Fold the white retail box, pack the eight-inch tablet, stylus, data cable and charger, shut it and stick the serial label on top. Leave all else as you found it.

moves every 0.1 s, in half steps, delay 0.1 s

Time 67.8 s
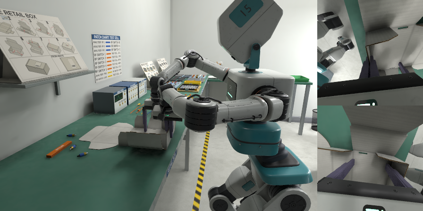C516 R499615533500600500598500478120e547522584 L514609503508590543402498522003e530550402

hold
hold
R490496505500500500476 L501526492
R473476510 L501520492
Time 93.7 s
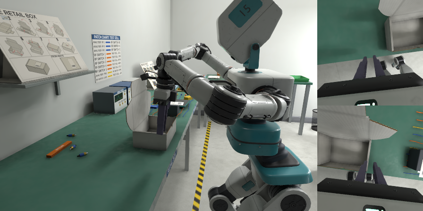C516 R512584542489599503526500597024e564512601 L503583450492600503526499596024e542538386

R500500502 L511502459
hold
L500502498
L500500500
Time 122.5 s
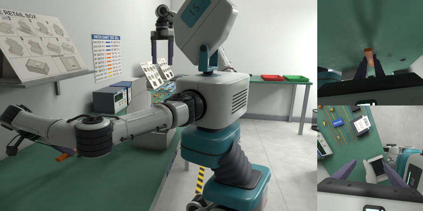C516 R506528562500600500570500429108e572495571 L416602448531573560412499547023e463554375

hold
hold
R500496500 L500496500
R500482500e500482500 L500482500e500480500
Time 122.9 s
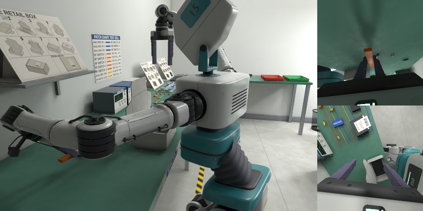C516 R505528562500600500570500429108e572495571 L418602447533573560412500548023e464554374

R500464500e500464500 L500464500e500462500
R500454500e500456498 L500452500e500454500
R500450500e496458496 L500452500e500458500
R500454500e498458498 L500454500e500460500
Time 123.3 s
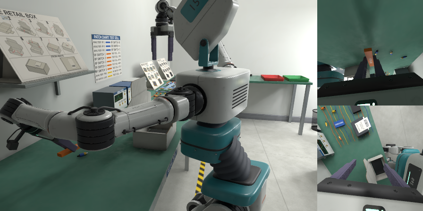C516 R505520562500600500570500429108e572486570 L418594447532573560412500548023e464545374

R500462500e502460502 L500462500e500460500
R500476500e506464506 L500474500e500464500
hold
R500500500
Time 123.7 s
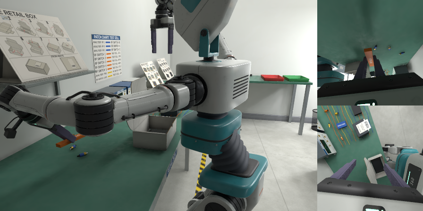C516 R505513562500600500570500429108e572480571 L418587447532573560412500548023e464539374

hold
hold
hold
B500500501
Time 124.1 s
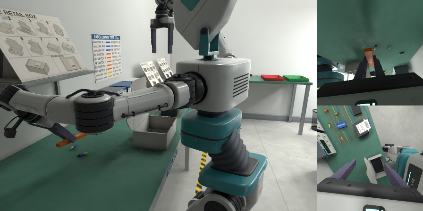C516 R505513562500600500570500429108e572479571 L418587447532573560412500548023e464539374

B500500505
B499500512
B499500519
L500500500 B499500526
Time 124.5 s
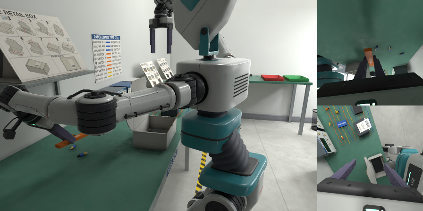C516 R503513560500600500572500430108e571479571 L419587444531573560411500546023e465539372

L500500500 B498500532
L500500498 B497500538
R500498498 B497500544
B497500551
